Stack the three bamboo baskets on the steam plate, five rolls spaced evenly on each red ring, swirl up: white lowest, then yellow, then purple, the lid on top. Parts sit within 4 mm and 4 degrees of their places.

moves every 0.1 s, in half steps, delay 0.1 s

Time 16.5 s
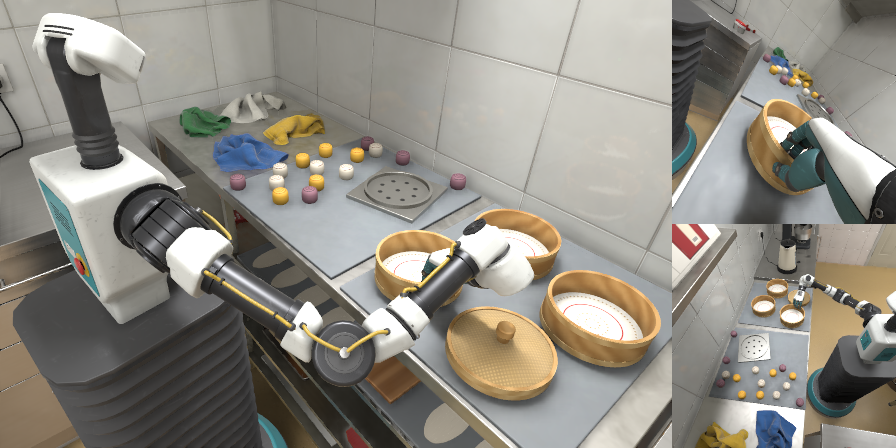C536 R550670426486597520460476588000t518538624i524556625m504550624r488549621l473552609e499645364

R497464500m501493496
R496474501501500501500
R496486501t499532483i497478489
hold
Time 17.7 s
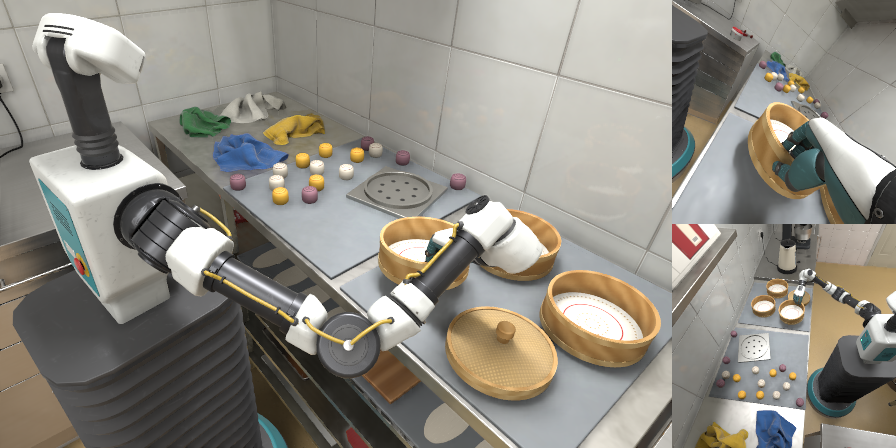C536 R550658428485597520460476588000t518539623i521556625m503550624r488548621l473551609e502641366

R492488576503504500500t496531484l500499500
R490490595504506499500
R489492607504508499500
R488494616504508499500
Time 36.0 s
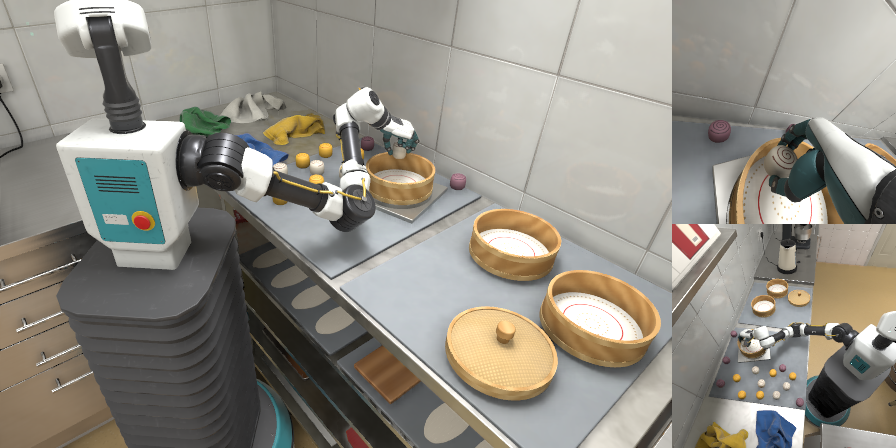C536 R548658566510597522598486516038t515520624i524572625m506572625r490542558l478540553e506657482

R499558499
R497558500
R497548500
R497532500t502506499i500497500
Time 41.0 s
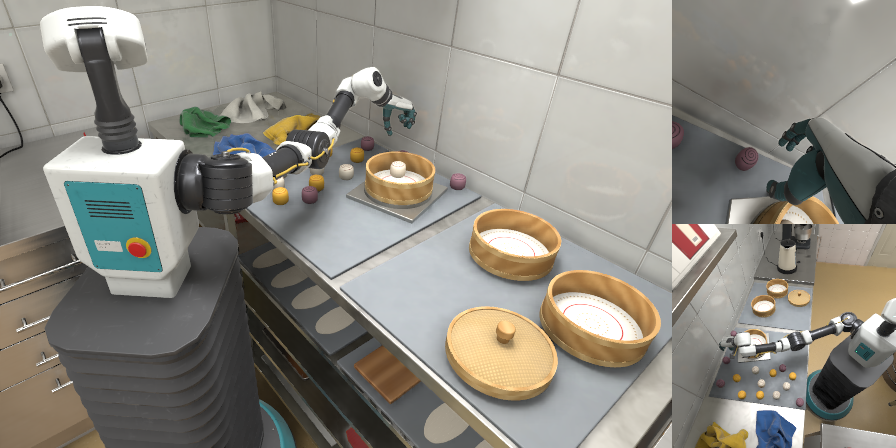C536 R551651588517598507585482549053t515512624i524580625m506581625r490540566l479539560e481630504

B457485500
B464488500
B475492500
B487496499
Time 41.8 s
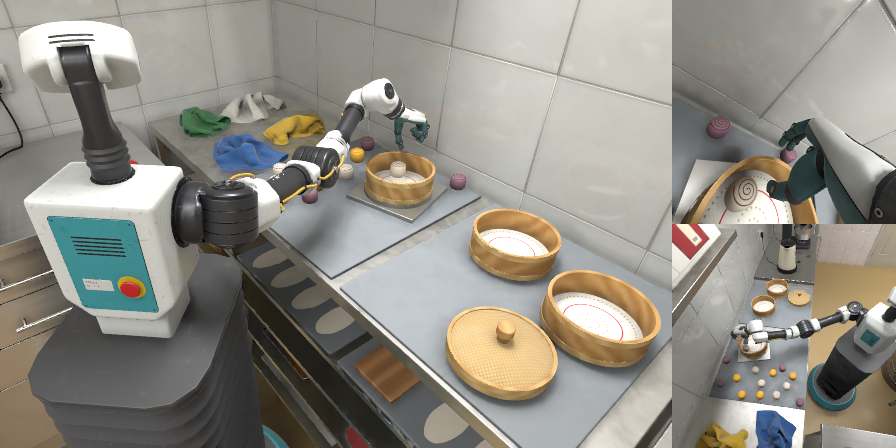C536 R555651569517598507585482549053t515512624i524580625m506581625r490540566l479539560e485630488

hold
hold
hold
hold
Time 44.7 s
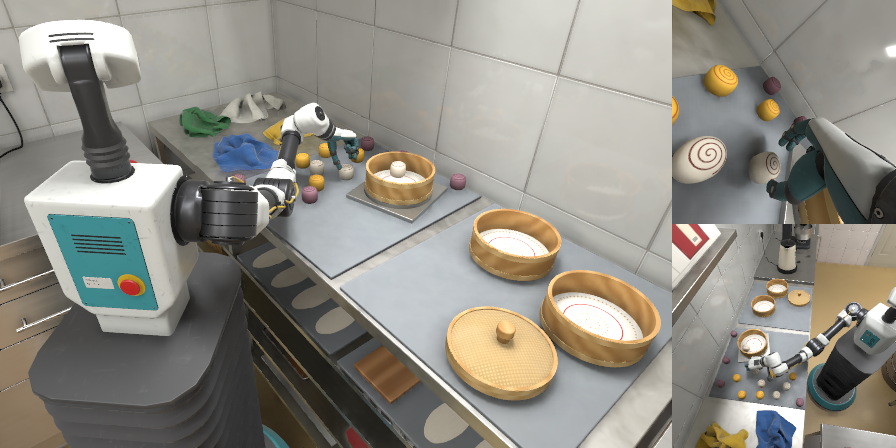C536 R507673579527596495563486577054t515512624i524581625m506582625r490540566l479539560e459652488

R500534497
R499536499
R499532499
R497522497
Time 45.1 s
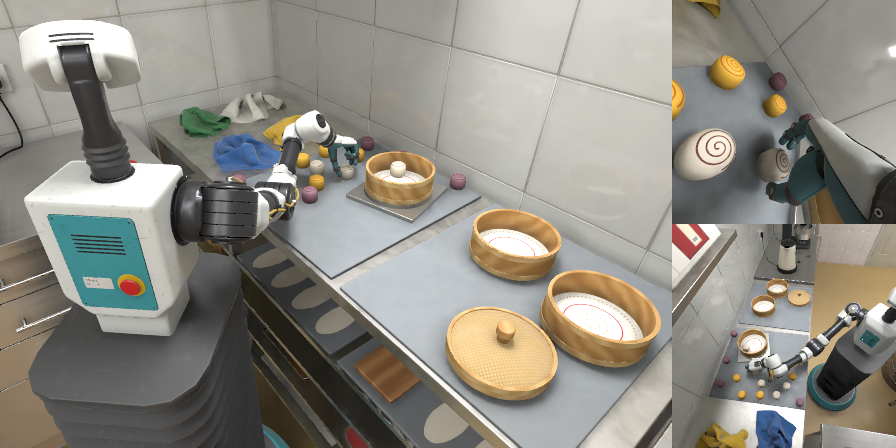C536 R507681579527596495562486577059t515510624i524583625m507584625r490540566l479539560e459654487

R497508497
hold
hold
R497498497t500506500i500495500m500495500
R499500499
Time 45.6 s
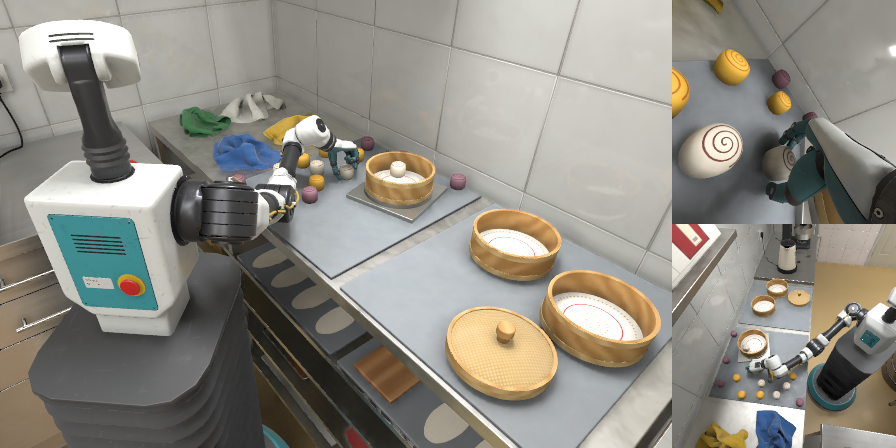C536 R507682579527596495562486577057t515511624i524582625m507583625r490540566l479539560e459655486

Ri500495500m500495500
Rt500504500i500495500m500495500
Rt500504500i500495500m500495500
Rt500504500i500495500m500495500
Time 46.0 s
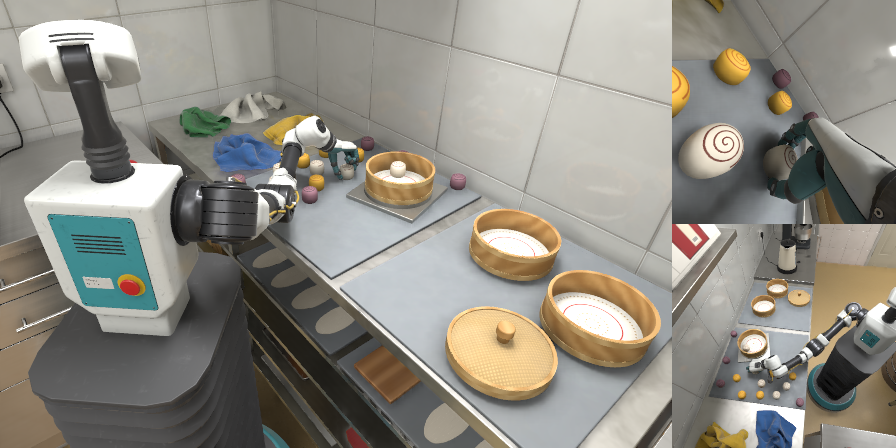C536 R507683579527596495562486577045t515516625i524576625m506576625r490540566l479539560e459655486

Rt500500499i499500500m499500500
R497496497t500505500i499499500m500499500r500501499l500500499
Rt500507499i499498499m500498499r500500497l500500497
R497494497m500497499
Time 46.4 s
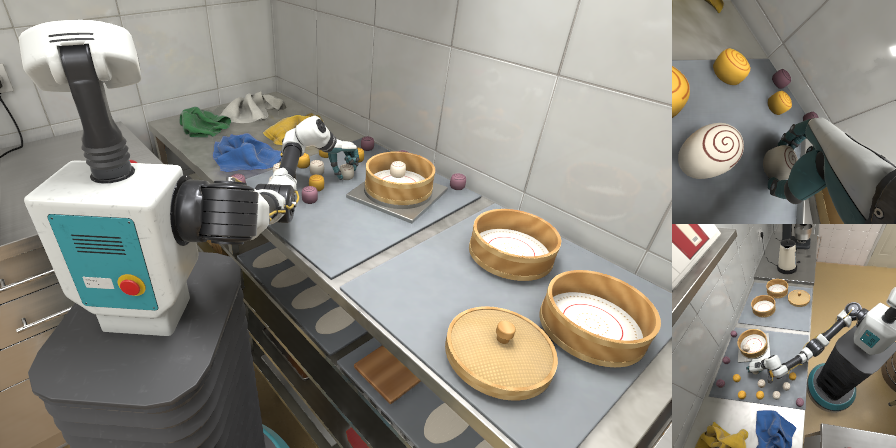C536 R507683579527596495562486577043t515517624i524575625m506575625r490540565l479539559e459655486

R497484497t500506499i500496500m500496499r500500497l501500497
R497468497r500500497l501500498
R497442497r500500497l500500498
R497422497r500500497l500501498
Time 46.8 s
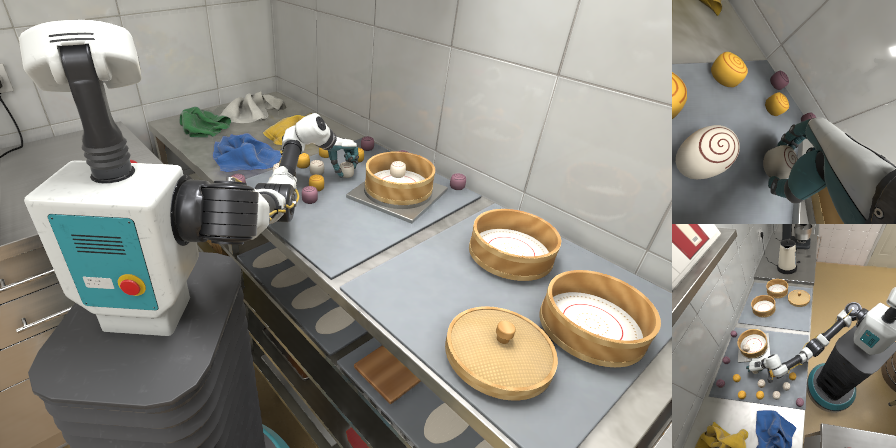C536 R507678579527596495562486577041t515518624i524574626m506574625r490540562l479539555e459654487

R497412497500498497500
R500416497499494499500
R513428490500486500500t500506499i500497499m500497499r500501499l500501499
R533438483500480500500
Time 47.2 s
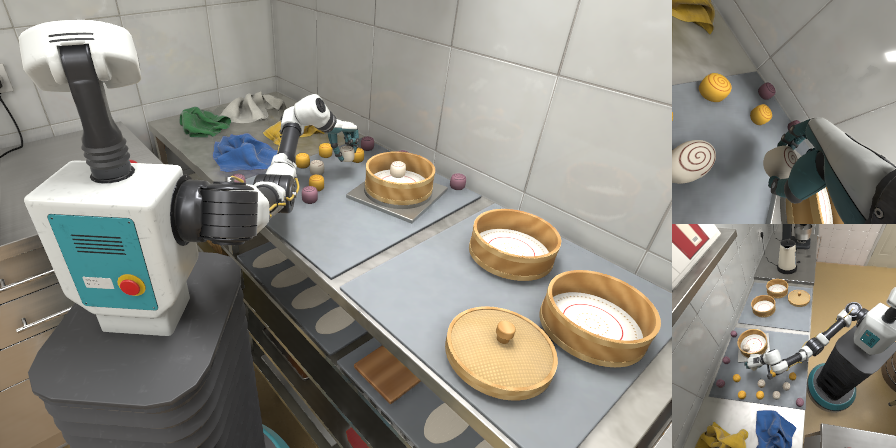C536 R507664579528596496560486579040t515518624i524574626m506574625r490540560l479540554e459650489

R557454470500474500500
R575460462500470500500i500497500m500497500r499501499
R590468456500464500500
R599474453500460500500
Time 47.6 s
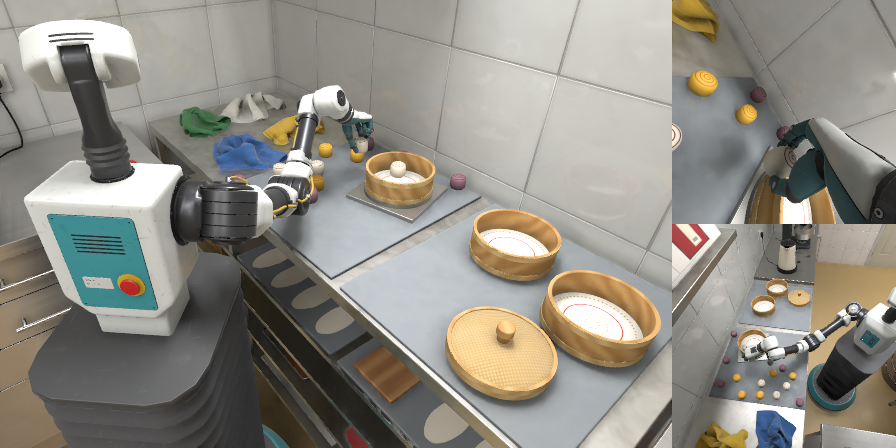C536 R522655572528596502542486590039t515519624i524573625m506573625r490541559l478541553e473651485

R605482451500460500500
R603486452500460500500
R605492451500460500500
R602494450500460500500t501506500i499497500m500497500r500501500
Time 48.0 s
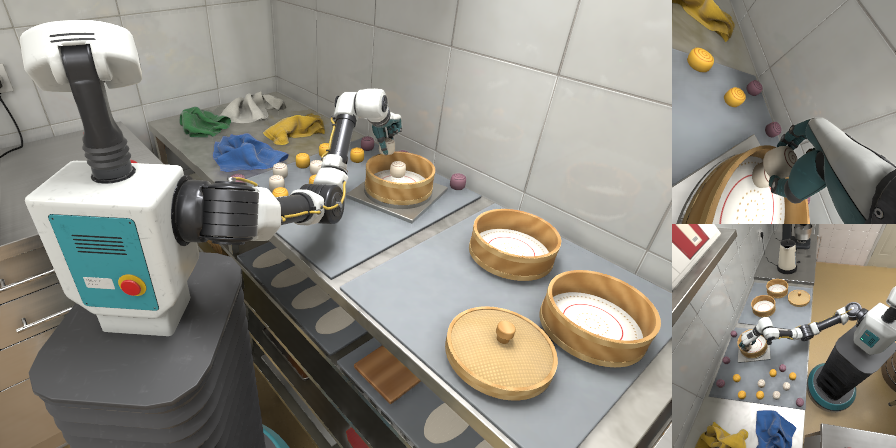C536 R543653564527596509516487598038t515519624i524573625m506573625r490541559l478541553e493649476

R593500453501466501500
R582504461501470501500
R556512472501480501500
R529514484
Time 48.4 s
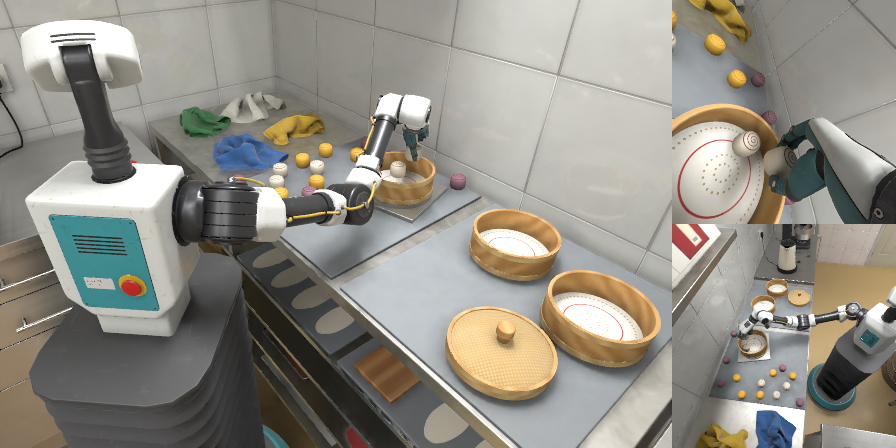C536 R559655556524596514496486599037t516520624i523572626m506572626r490542559l478541553e505643469

R509512492
hold
Rt500506499i500496499m499497499
hold
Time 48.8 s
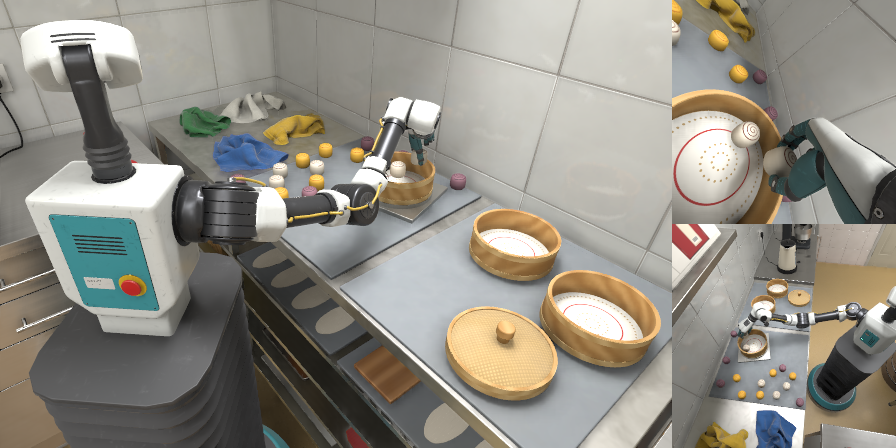C536 R561657556524596515495486599037t516520624i523572626m506572626r490542559l478541553e506643467

Rt500507499i500496499m500496499
R497502497
R497514497
R497534497
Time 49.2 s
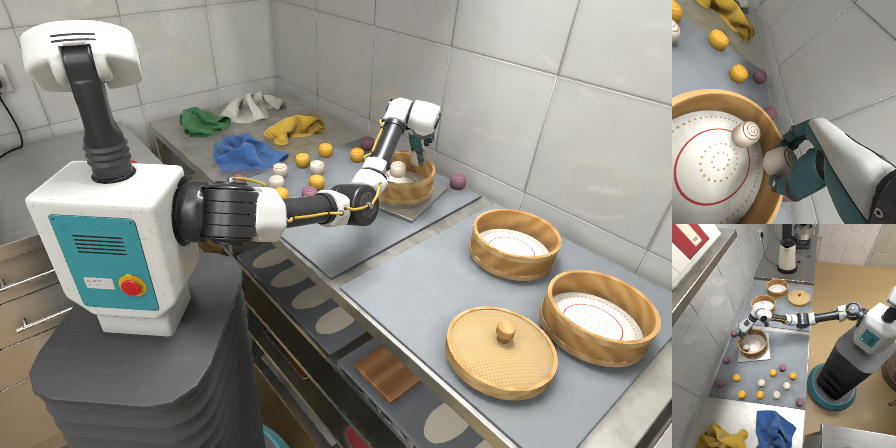C536 R561658555524596515495486599036t515520624i524571625m506571625r490542559l478541553e506644467

R497552497
R497558497
R497554497
R496538498
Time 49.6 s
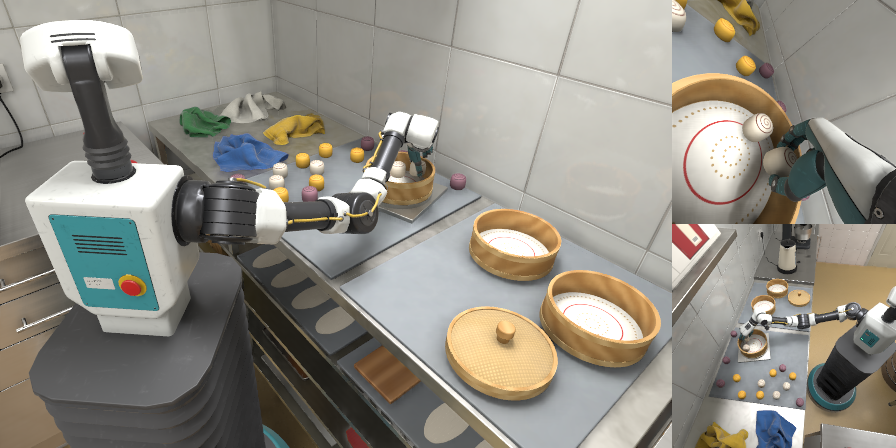C536 R561668555524596515495486599036t515521624i524571625m506571625r490542559l478541553e506648465

R496526498
R496512498
R497504497
hold
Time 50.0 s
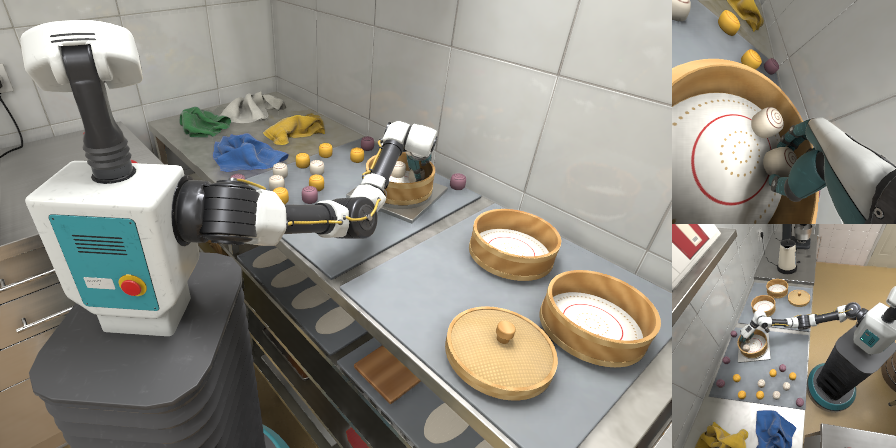C536 R561673556524596515495486599035t515521624i524571625m506571625r490542559l478541553e506650464

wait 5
R497494497
hold
hold
hold
R497498497t499503500i500498500m500498500
Rt500499500i500499500m500499500
Rt500498500i500502500m500502500
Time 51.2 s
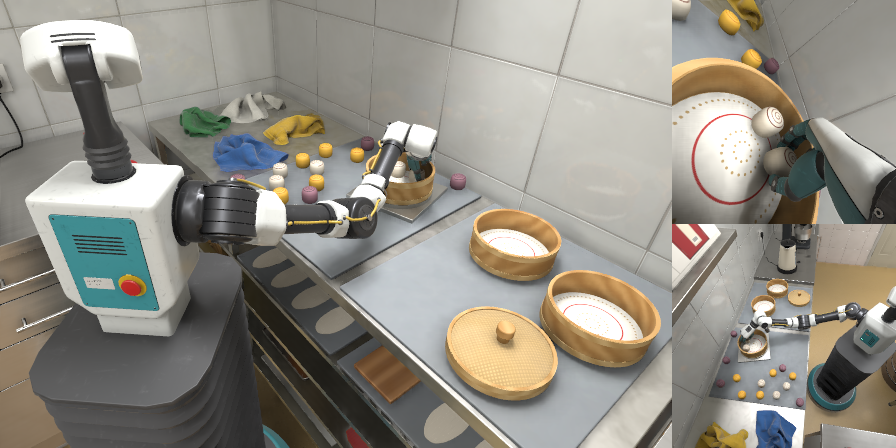C536 R561673556524596515495486599036t515521625i524571625m506571625r490542559l478541553e506650464

Rt500496500i500505500m500505500
R497498497t500492500i500509500m500510500r500500502l500500501
R497496497t500494500
R497492497i500505500l501497503
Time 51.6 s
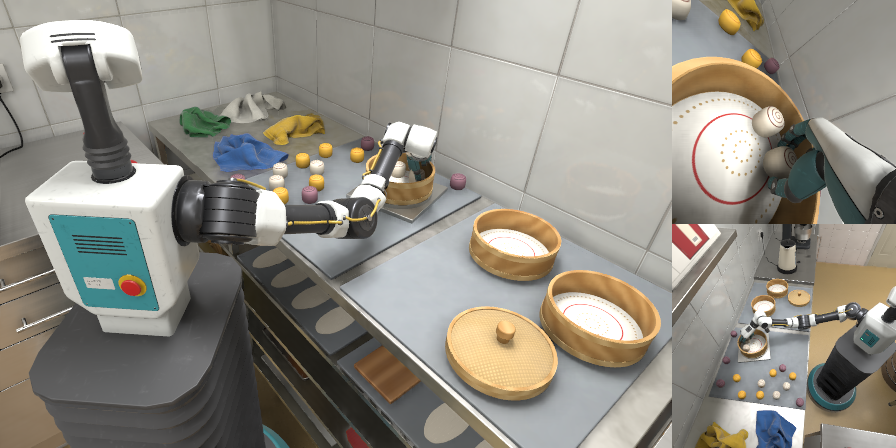C536 R561674556524596515495486599049t515514625i524578625m506578626r490542560l478541554e506650464

R497484497r500500502l501498503
R497470497l501499503
R496458496r500500502l500500502
R493442498r500500502l500500502
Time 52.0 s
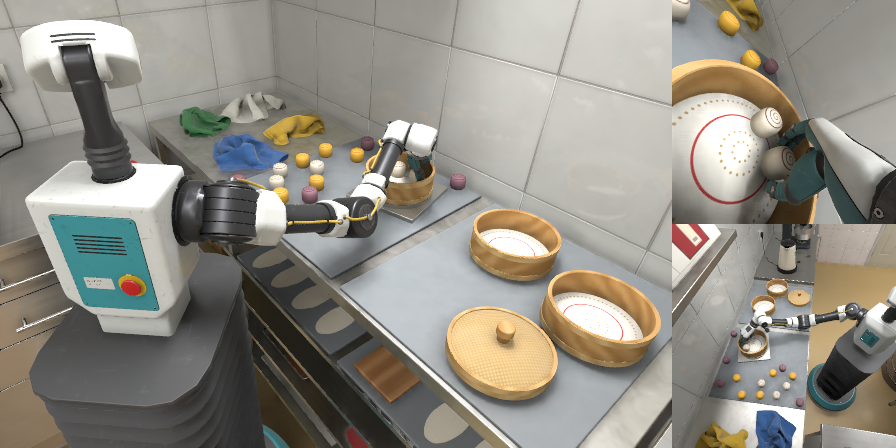C536 R561672555524596515495486599054t515512625i524581625m506581626r490542562l479539557e506650464

R487436501r500500502l500500502
R467440509501502499500t500501500r500500502
R444452517499506499500
R417466526499508499500r500499501
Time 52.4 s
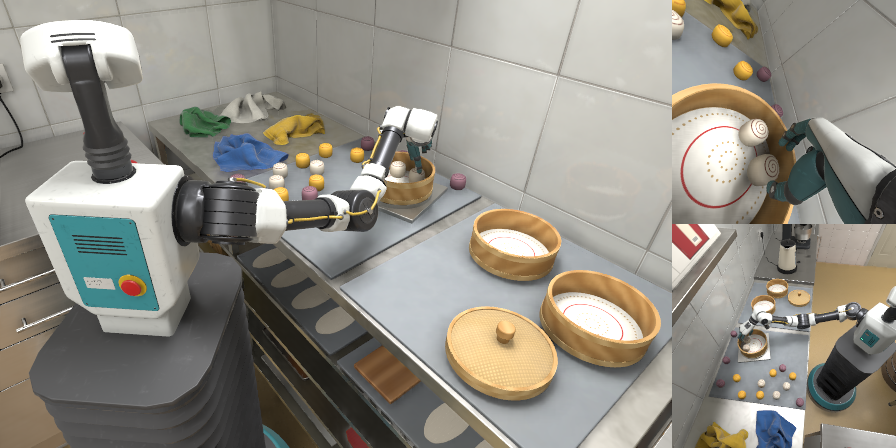C536 R558660557524596515496486599054t515512625i524581625m506581626r490542565l478539559e504647467

R400472534500510500500
R386480539500512500500r500499501
R383484542500512500500
R383488542500512500500
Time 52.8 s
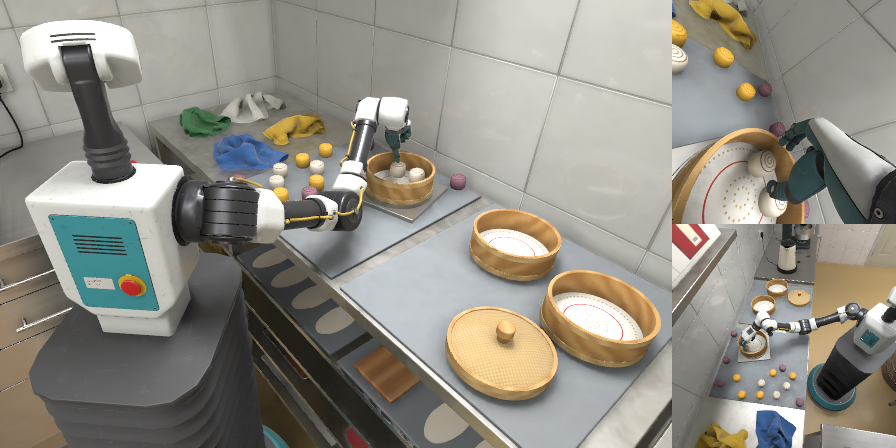C536 R539656564525596513503486599054t515513625i524581625m506581626r490541566l478539559e492652475

R383490542500512500500
R381490541500514500500
R383492539500512500500
R386498539500512500500
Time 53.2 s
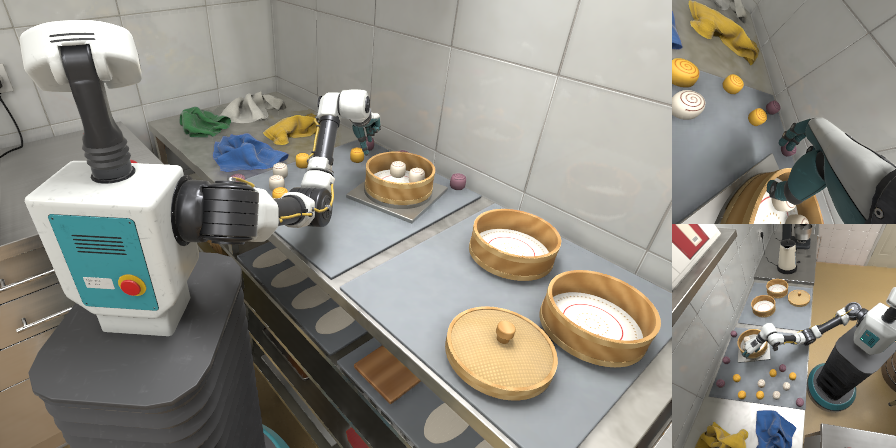C536 R516654572526596511512486598054t515513625i524581625m506581626r490540566l478539559e474654483

R390504538500512500500
R399512535500510500500
R407520533500510500500
R421530528500508500500
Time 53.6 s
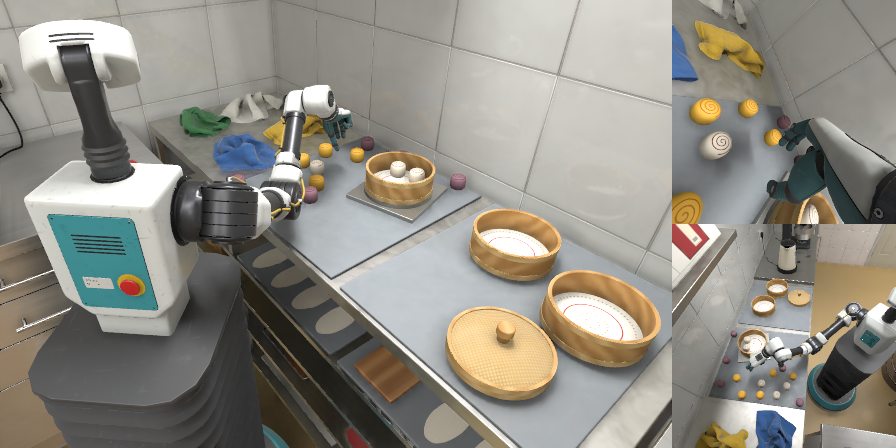C536 R498656579527596509518486597054t515513625i524581625m506581626r490540566l479539559e461653487

R433538522501508499500
R451548516501506499500
R466554510500506500500
R482552504500504500500
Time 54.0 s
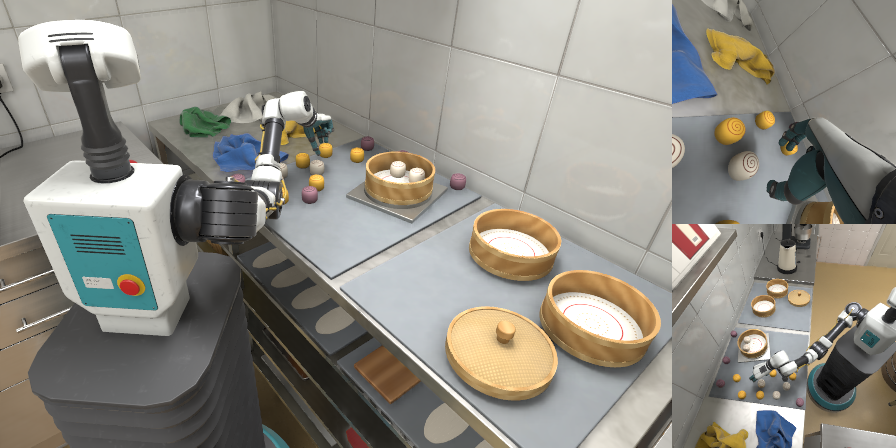C536 R484665585527596507524486596054t515513625i524581625m506581626r490540566l479539559e450655487

R490546501
R496528498
R497512497
hold
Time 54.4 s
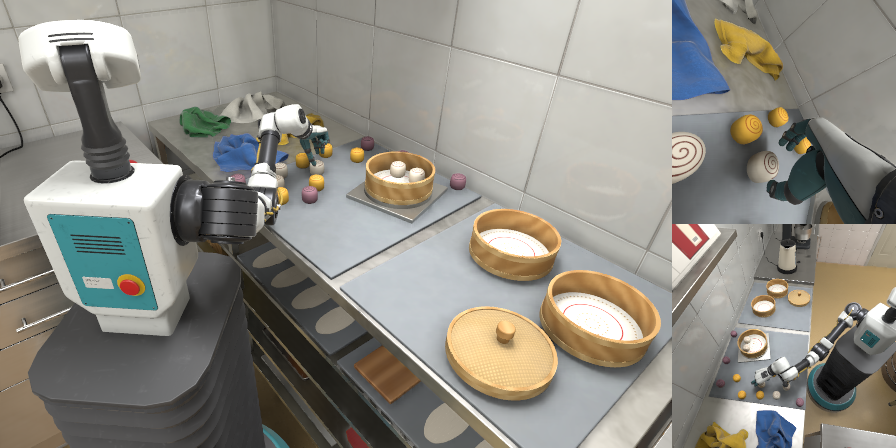C536 R483673585527596507525486596054t515513625i524581625m506581626r490540566l479539559e449657486

hold
hold
R499506499t500497500i500503500m500503500
R497518500500502500500
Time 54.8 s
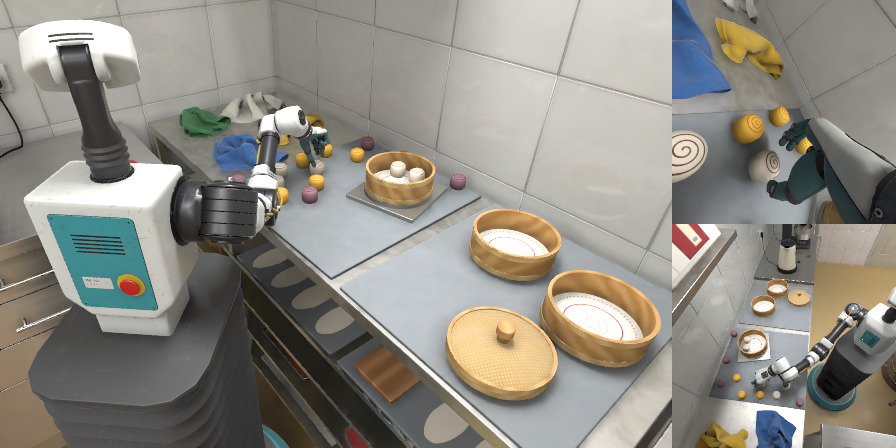C536 R483673585527596507525486596054t515513625i524581625m506581626r490540566l479539559e449657485

R497532500m500502500
R497536500
R499532499
R499520499
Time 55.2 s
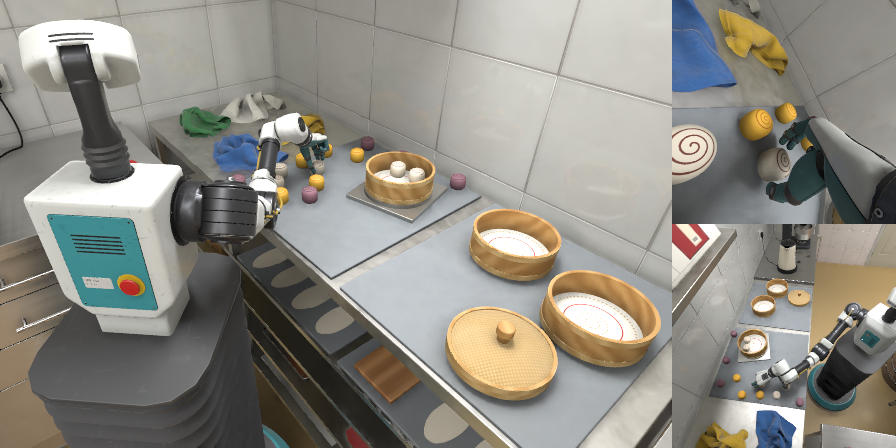C536 R483680585527596506526486596059t515510625i524584625m506584626r490540566l479539559e449659485

R499508499
hold
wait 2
R497498497t500505500i500495500m500495500
R497500497
